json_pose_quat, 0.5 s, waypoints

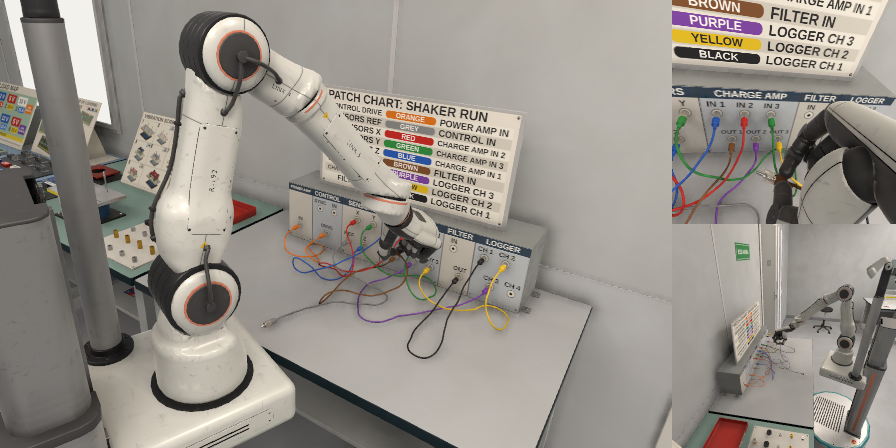R 594 108 142, 5 41 -91, 100 -10 1, 0, tips 25 53 154, 27 80 156, 9 64 89, -14 61 79, -31 59 72. Base. Camera -153 -669 705, 54 74 -41, 82 -58 3
{"arm": {"position": [0.594, 0.108, 0.142], "rotation": [0.138, -0.724, -0.657, -0.157], "gripper": 0.000, "thumb": [0.025, 0.053, 0.154], "index": [0.027, 0.080, 0.156], "middle": [0.009, 0.064, 0.089], "ring": [-0.014, 0.061, 0.079], "little": [-0.031, 0.059, 0.072]}, "base": [0.000, 0.000, 0.000]}

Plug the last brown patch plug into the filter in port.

{"arm": {"position": [0.655, 0.069, 0.144], "rotation": [0.077, -0.900, -0.381, -0.197], "thumb": [0.027, 0.068, 0.146], "index": [0.029, 0.066, 0.148], "little": [-0.030, 0.059, 0.072]}}
